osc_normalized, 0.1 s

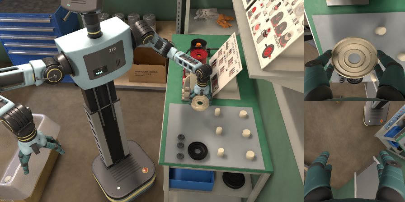R 381 -418 492, 0 0 -100, 0 100 0, 112, tips 19 -66 131, 19 66 131, -19 66 131, -19 -66 131. L 321 438 182, 1 0 -100, 70 71 1, 96, tips 19 56 131, 19 -56 132, -19 -57 131, -19 57 132. Base. Camera 1029 -362 1284, -58 38 -72, 58 81 -4

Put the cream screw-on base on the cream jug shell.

[0.000, 0.000, 0.000, 0.000, 0.000, 0.000, -1.00, 0.000, 0.000, 0.000, 0.000, 0.000, 0.000, 0.000, 0.000, 0.000, 0.000, 0.000, 0.000, -0.082, 0.073, 0.129, 0.003, 0.003, 0.220, -0.46, 0.000, 0.000, 0.000, 0.000, 0.000, 0.000, 0.000, 0.000, 0.000, 0.000, 0.000, 0.000, 0.000, 0.000, 0.000]
